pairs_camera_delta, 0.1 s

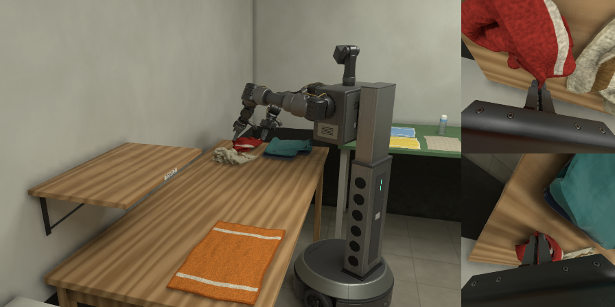R 213 -101 2628, -37 93 2, 57 24 -79, 4. L 28 -95 2528, -35 75 56, -40 42 -82, 4. Base. Camera 765, -2 -95 -31

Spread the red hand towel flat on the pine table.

R: position x=+1 y=-20 z=-9 rotation rx=+0.0 ry=-0.1 rz=+0.0 grip=-2 | L: position x=+3 y=-17 z=-9 rotation rx=-2.1 ry=-3.3 rz=-1.1 grip=-1 | base forward=+0 left=+0 turn_left=+0.0
